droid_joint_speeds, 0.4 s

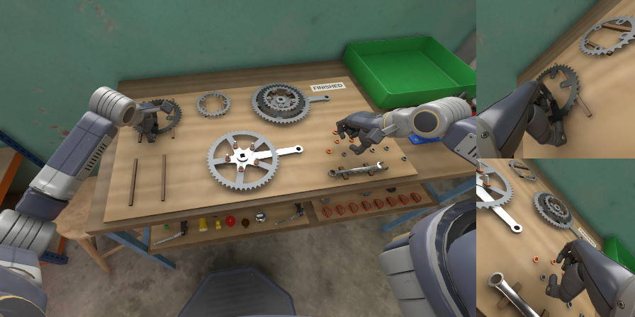R joints 92 86 -101 104 85 -43 -3, 441 -381 39, 0 0 -100, 97 25 0, 14, tips 18 26 107, 17 68 108, 6 43 74, -10 40 66, -21 39 59. L joints 38 54 -68 84 31 -73 33, 603 183 8, 0 1 -100, -100 2 0, 29, tips 16 -16 107, 16 -76 107, 6 -44 74, -10 -41 66, -21 -39 60. Torso joints 511. Base. Camera 103 -12 540, 55 -8 -83, -15 -99 0

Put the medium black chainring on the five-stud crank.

[0.00, 0.00, 0.00, 0.00, 0.00, 0.00, 0.00, 0.85, 0.000, 0.000, 0.000, 0.000, 0.000, 0.000, 0.000, 0.000, 0.000, 0.000, 0.000, 0.000, 0.000, 0.000, 0.000, 0.00, 0.00, 0.00, 0.00, 0.00, 0.00, 0.00, 0.90, 0.002, -0.035, -0.008, 0.004, 0.028, -0.010, 0.001, 0.000, -0.010, 0.000, 0.000, -0.008, 0.001, 0.000, -0.008, 0.000, 0.000, 0.000, 0.000]
